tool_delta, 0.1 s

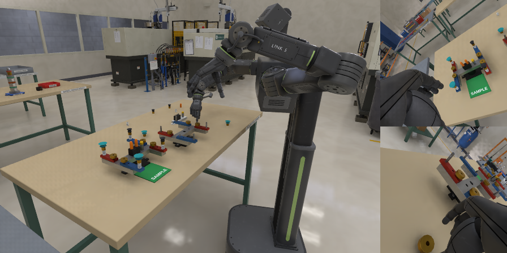R 47 468 1350, 0 100 0, -21 0 -98, 34, tips 13 7 104, 13 72 105, 5 36 62, -9 34 56, -18 32 50. L 52 171 736, 0 100 0, 98 0 -20, 81, tips 13 10 103, 18 -89 104, 3 -89 105, -11 -90 102, -24 -88 86. Base. Camera 521, 0 36 93, 100 0 0

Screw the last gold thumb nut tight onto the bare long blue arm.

R498499524500500500493t500504500i500495500m500500500r500500499l499500499 L500500500 B500500500
